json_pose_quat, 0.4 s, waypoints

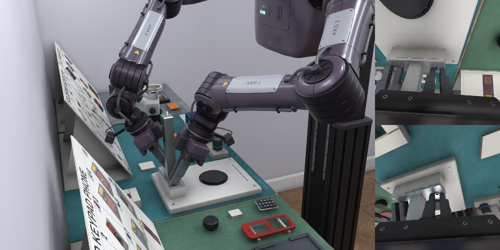R 449 10 72, -48 13 -87, -28 -96 1, 9. L 452 95 72, 50 -5 -86, 8 100 -1, 8. Base. Camera 686 957 595, -28 -88 -39, -95 32 -4
{"right": {"position": [0.449, 0.010, 0.072], "rotation": [0.033, -0.957, 0.136, 0.255], "gripper": 0.009}, "left": {"position": [0.452, 0.095, 0.072], "rotation": [0.261, 0.039, 0.964, -0.014], "gripper": 0.008}, "base": [0.000, 0.000, 0.000]}

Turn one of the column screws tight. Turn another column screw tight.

{"right": {"position": [0.448, 0.010, 0.071], "rotation": [0.045, -0.950, 0.178, 0.254], "gripper": 0.000}, "left": {"position": [0.453, 0.095, 0.071], "rotation": [0.259, 0.082, 0.962, -0.024], "gripper": 0.000}}
